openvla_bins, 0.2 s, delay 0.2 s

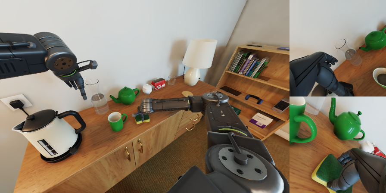R -26 139 676, 0 80 60, -32 -57 76, 43, tips 13 7 105, 18 63 105, 4 63 105, -11 63 102, -23 60 92. L -264 -20 418, 0 80 61, 55 51 -66, 81, tips 13 10 103, 18 -89 104, 3 -90 105, -11 -90 102, -24 -88 86. Camera 1282, 0 -79 -61

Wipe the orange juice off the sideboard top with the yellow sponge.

144 116 128 128 128 128 70 128 124 129 128 130 128 128 129 128 128 128 128 128 128 128 128 128 128 128 128 128 255 128 128 128 128 128 128 128 128 128 128 128 128 128 128 128
